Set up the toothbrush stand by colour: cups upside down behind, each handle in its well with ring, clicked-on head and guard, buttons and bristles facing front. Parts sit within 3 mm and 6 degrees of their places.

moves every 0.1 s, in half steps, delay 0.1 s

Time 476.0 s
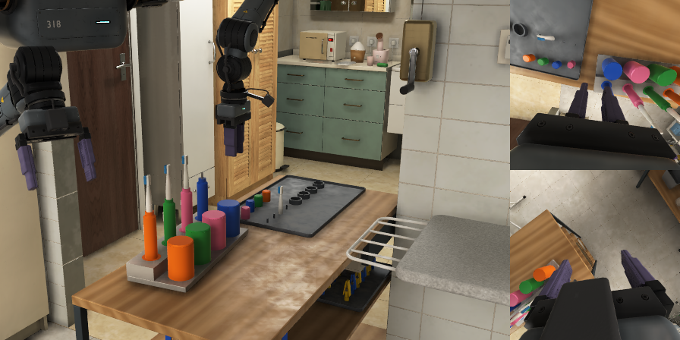C516 R414580506524589463420497440094e342578576 L488600626500600500457500410028e511492684

L568554563e494540576
L568554563499502498500e492528562
L570554563499504498500e488532559
L568554563500504500500
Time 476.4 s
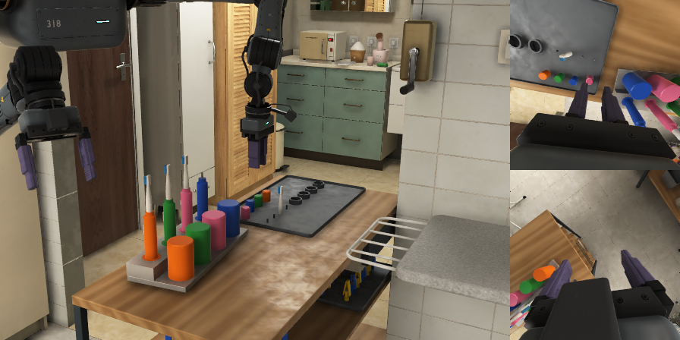C516 R414580506524589463420497440094e342578576 L505614642500600500454500411028e509502703

L559550556500504500500
L546542541
L528534526
L513526514
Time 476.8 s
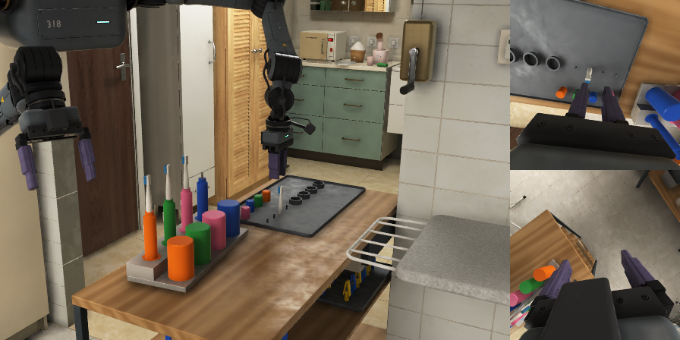C516 R414580506524589462420497440094e342578576 L516623652500600500452500412028e508505708

L506516506
hold
hold
hold
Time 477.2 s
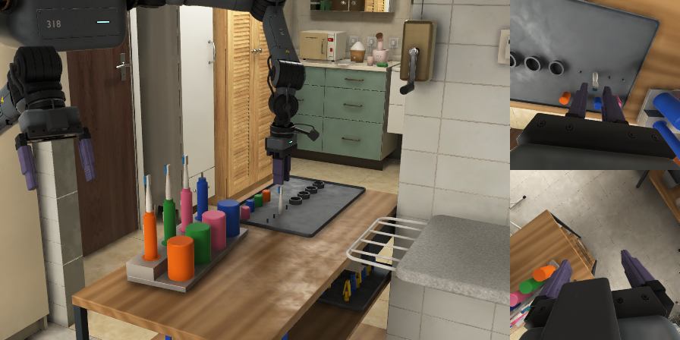C516 R414580506524589462420497440094e342578576 L518627654500600500452500412028e508507708

hold
L499516498
L499532498
L498538501e499526490
L500532500e497524497
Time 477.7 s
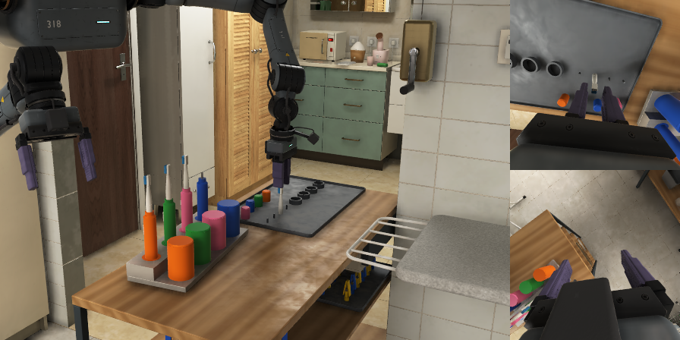C516 R414580506524589462420497440094e342578576 L518631654500600500452500412028e508510706

L500522500
L500512500
L501506502
hold
